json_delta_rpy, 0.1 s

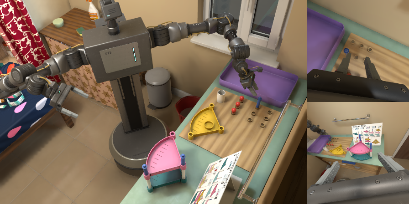R 488 -247 530, 42 74 -53, 87 -49 0, 110. L 434 710 203, 35 42 -84, 77 -63 0, 40. Base. Camera 1391 -64 1444, -66 11 -75, 27 96 -10

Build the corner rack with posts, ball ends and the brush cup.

{"left": {"position": {"x": -6.2, "y": 14.9, "z": -15.0}, "rotation": {"roll": -0.1, "pitch": -0.1, "yaw": 1.6}}}
